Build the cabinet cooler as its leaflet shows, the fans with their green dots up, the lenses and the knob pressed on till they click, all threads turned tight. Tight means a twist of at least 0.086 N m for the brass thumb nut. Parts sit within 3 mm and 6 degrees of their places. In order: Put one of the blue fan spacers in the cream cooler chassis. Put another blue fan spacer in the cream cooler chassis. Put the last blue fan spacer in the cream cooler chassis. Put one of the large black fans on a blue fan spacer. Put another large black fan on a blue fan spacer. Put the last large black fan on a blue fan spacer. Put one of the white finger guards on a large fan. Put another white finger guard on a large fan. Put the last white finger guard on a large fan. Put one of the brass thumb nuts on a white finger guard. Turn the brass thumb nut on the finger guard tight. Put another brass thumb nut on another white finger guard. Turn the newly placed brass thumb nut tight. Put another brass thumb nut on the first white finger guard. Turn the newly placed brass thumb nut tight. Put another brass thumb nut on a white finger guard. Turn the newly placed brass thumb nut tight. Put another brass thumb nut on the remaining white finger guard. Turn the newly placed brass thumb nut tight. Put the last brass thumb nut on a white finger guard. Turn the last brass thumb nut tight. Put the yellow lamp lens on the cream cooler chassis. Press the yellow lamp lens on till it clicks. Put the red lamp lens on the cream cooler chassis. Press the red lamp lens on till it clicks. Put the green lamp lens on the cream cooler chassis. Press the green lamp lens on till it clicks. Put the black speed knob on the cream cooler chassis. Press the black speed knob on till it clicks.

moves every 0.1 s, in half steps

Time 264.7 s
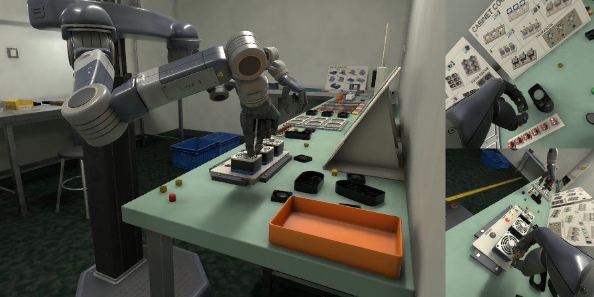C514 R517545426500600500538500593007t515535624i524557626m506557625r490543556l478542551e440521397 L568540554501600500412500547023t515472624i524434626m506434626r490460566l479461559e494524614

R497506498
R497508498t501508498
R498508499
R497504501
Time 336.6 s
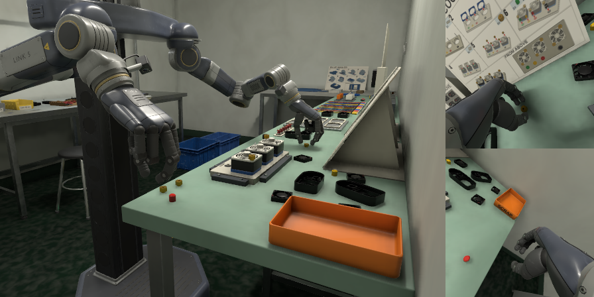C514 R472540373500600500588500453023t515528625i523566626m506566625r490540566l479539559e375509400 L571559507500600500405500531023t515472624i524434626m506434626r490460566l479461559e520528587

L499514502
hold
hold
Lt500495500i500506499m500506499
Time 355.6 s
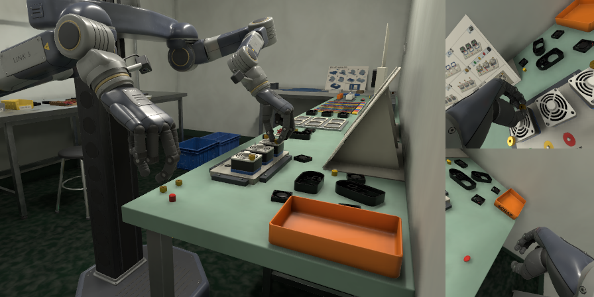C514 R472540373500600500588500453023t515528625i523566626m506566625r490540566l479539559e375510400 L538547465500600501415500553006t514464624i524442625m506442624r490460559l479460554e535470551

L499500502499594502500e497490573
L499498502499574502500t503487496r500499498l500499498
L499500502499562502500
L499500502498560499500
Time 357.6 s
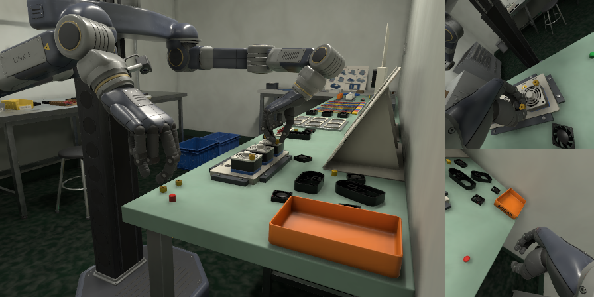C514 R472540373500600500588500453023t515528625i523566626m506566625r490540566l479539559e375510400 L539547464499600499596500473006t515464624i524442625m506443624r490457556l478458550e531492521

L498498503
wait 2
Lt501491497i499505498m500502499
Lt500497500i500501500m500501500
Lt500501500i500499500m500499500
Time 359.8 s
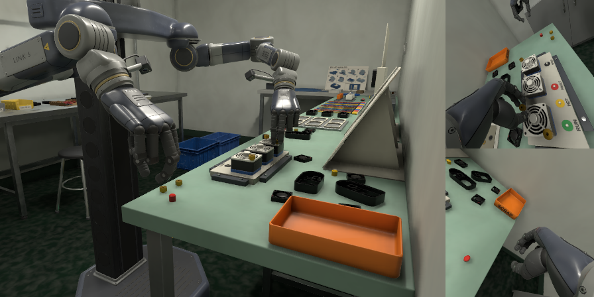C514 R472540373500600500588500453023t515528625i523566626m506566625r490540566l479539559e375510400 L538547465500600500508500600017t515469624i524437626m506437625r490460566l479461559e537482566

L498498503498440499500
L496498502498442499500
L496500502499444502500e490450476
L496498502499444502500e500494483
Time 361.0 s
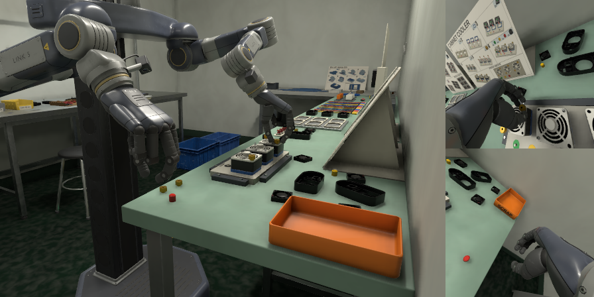C514 R472540372500600500588500453023t515528625i523566626m506566625r490540566l479539559e375510400 L538547464500600499401500488017t515469624i524437626m506437625r490460566l479461560e533471536

L498500503502428501500
L495502504502472501500
hold
Lt500498500i500504500m500502500
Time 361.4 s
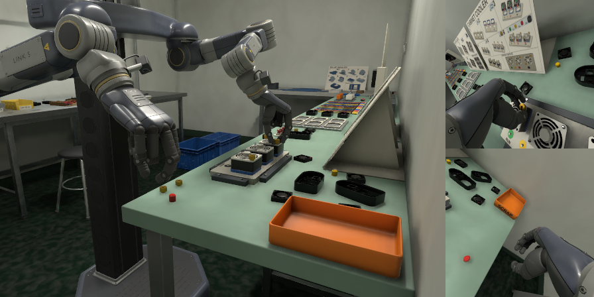C514 R472540373500600500588500453023t515528625i523566626m506566625r490540566l479539559e375510400 L538547465500600499406500466017t515469624i524437626m506437625r490460566l479461560e532474528

Lt500496500i500506500m500505500
Lt500496500i500506500
Lt500496500i499502499m500505500
L499498502500500500500t500498499i499503499m500501499
Lt501493497i499506498m500503498r500500498l500499498
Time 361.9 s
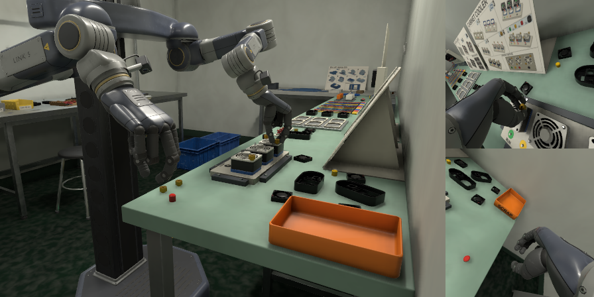C514 R472540373500600500588500453023t515528625i523566626m506566625r490540566l479539559e375510400 L538547464500600500406500466010t515466624i524440626m506441626r490460566l479461559e532474528

Lt501489496i499508498m500504497r500500497l501500497
Lt501492497i499506498m500503498
L498498503500502500500t501492498i498506498m500504499r500500497l501499497
L501498503500538500500t501492498m500504499r500500497l501500498e505484528
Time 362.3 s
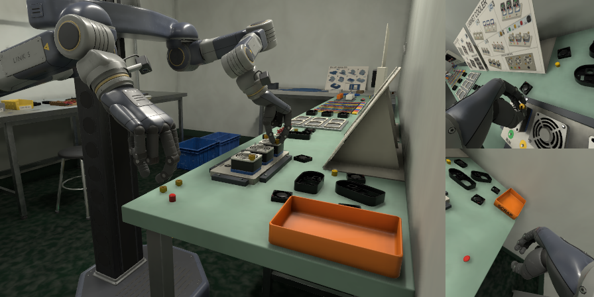C514 R472540372500600500588500453023t515528625i523566626m506566625r490540566l479539559e375510400 L538547464500600500405500470008t515464623i524441626m506442625r491460562l479460556e532474528

L501498503500582500500i498507498l500500498
L501498503500604500500t501491497m500504498r499500497l500500498e519478593
L501498503500608500500t501490497l500500498e515484602
L499500502499606502500t502488496r500500497l500499498e510492603
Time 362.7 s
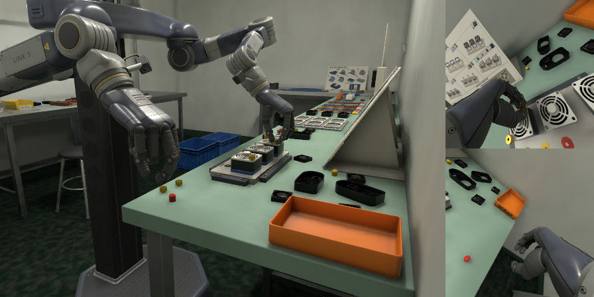C514 R472540373500600500588500453023t515528625i523566626m506566625r490540566l479539559e375510400 L538547465500600501411500546007t515465624i523442626m506442625r490460559l479460553e535469545

L499500502499604502500t502487496i499507497m500505498r500499497l500499498e504496594
L498498503497592501500e497492573
L498498503498574499500l500499499
L499498502498564499500r500499499l500499499
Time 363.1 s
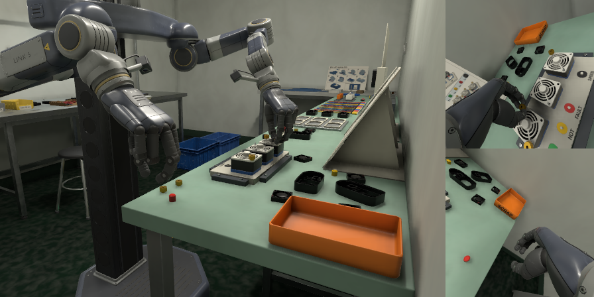C514 R472540373500600500588500453023t515528625i523566626m506566625r490540566l479539559e375510400 L538547465500600501457500590007t515464624i524442625m506442625r490459557l478459551e535468561

L500498500499562502500
L499498502500562500500e509548523
L499498502498562499500r499498499
L499498502500562500500e511572502
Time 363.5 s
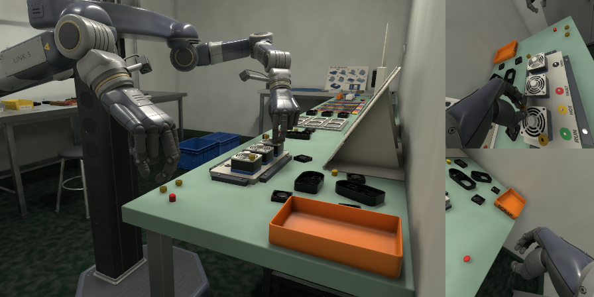C514 R472540373500600500588500453023t515528625i523566626m506566625r490540566l479539559e375510400 L538547465500600500502500600007t515464624i524442625m506443625r490457556l478458551e536479567

L499498502500572500500
L499498502500584500500e508566467
L499498502500592500500
L499500502500600500500e503534413
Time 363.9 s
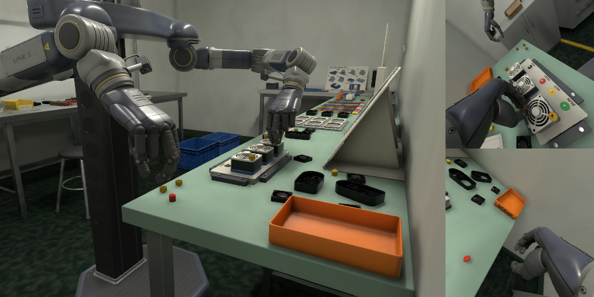C514 R472540373500600500588500453023t515528625i523566626m506566625r490540566l479539559e375510400 L539547465500600500562500579007t515464624i524442625m506442625r489457556l478458551e538493560

L499500502500608500500
L499498502501610498500e489496374
L499498502501610498500
L499498502501610498500
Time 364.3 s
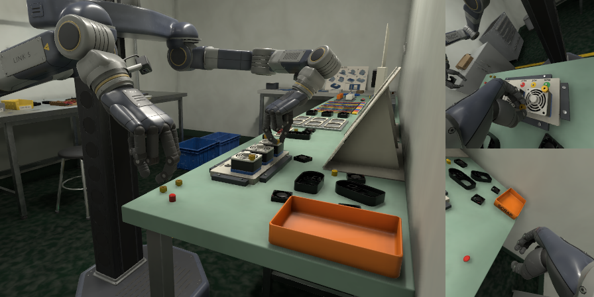C514 R472540372500600500588500453023t515528625i523566626m506566625r490540566l479539559e374509400 L539547464499600499600501507007t515464624i524442625m506443625r489457556l478458551e536494535

L499498502501596498500e459480390
L498496503501554498500
L498496503501518498500
hold
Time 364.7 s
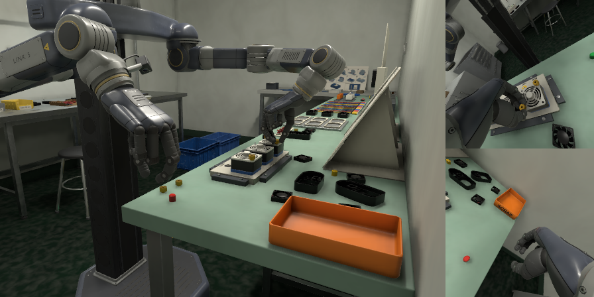C514 R472540373500600500588500453023t515528625i523566626m506566625r490540566l479539559e375510400 L538547464499600499596501472007t515465624i524442625m506443625r489457556l478458551e531492521

hold
Lt500491497i499504499m500503499
Lt500498500i500501500m500501500
Lt500501500i500499500m500499500
Lt500502500i500498500m500497500
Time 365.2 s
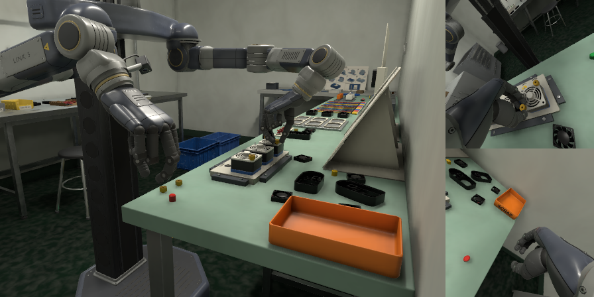C514 R472540373500600500588500453023t515528625i523566626m506566625r490540566l479539559e375510400 L538547464499600500596501472010t515467625i524441625m506442625r489457556l478458551e530492520

Lt500502500i500496500m500496500
Li500497500m500497500
hold
Lm500499500r500501502l500501501
L501500503499486497500t500501500i500499500m500499500r501504503l501503503
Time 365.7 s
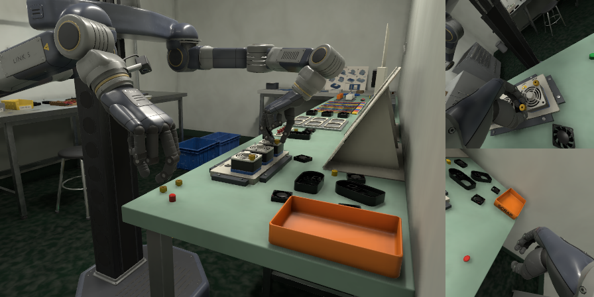C514 R472540373500600500588500453023t515528625i523566626m506566625r490540566l479539559e375510400 L538547464500600500596500472015t515468625i524438625m506439625r490457556l478459551e530492520

L499500504499444497500m500499500r500501505l501502505
L499500504500408500500m500499500r500501503
L501498506499392502500r500499505l500500502e533512619
L499498504497390501500r500501505l500499503
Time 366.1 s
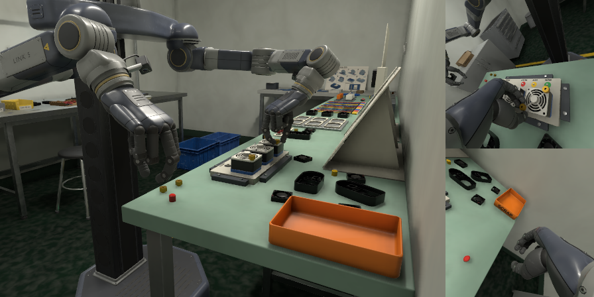C514 R472540373500600500588500453023t515528625i523566626m506566625r490540566l479539559e375510400 L539547464501600501595499531016t515469625i524437625m506438625r490459561l479461556e537494539

L497498505497390501500r500501505e513498620
L496498502497392501500r500500502l500500503
L496498502497398501500r500500501e498472585
L497498501497406501500e493438560
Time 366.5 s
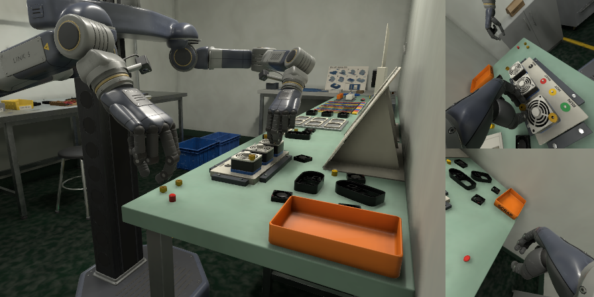C514 R472540373500600500588500453023t515528625i523566626m506566625r490540566l479539559e375510400 L538547465501600501543499590016t515469624i524437625m506438625r490460566l478461559e538491562

L499498502497420501500
L498500503498434499500l501500501e489420509
L496500502500440500500
L496498502499442502500e485424480
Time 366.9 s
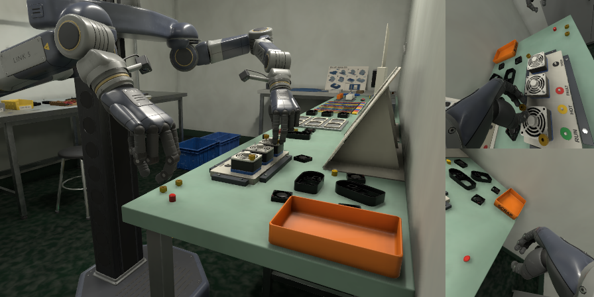C514 R472540373500600500588500453023t515528625i523566626m506566625r490540566l479539559e375510400 L538547465500600501490499600016t515469624i524437625m506438625r490460566l479461560e535473565

L496498502499442502500e490454479
L499500502500442500500e500490483
L499500502498442499500e506516480
L499498502498436499500
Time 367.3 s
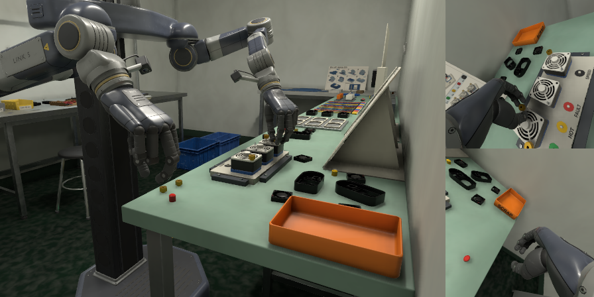C514 R472540373500600500588500453023t515528625i523566626m506566625r490540566l479539559e375510400 L538548465500600500449500586016t515469624i524437625m506438625r490460566l479461560e535469561

L500498500500422500500
L500498500500410500500
L498498499498400499500e495504405
L499498502500392500500
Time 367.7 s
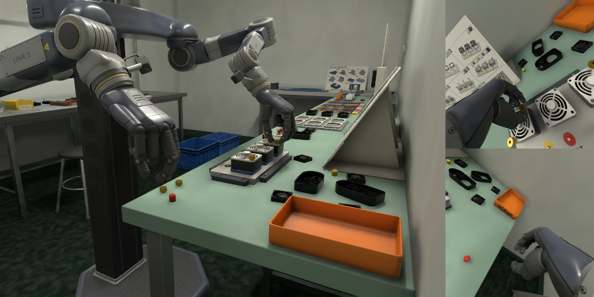C514 R472540373500600500588500453023t515528625i523566626m506566625r490540566l479539559e375510400 L538547465500600500411500546016t515469624i524437625m506438625r490460566l479461560e535469546

L498498503502390501500e483516394
L496500502502394501500
L496500502501432498500
L497500505502476501500
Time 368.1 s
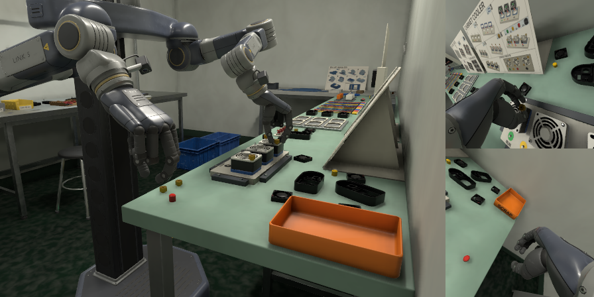C514 R472540372500600500588500453023t515528625i523566626m506566625r490540566l479539559e375509400 L538547464501600499405500468016t515469624i524437625m506438625r490460566l479461560e532474528

L499500504502496501500
Lt500496500i500504500m500503500
L499500502500500500500t500495500i500505500m500505500
Lt500495500i500506500
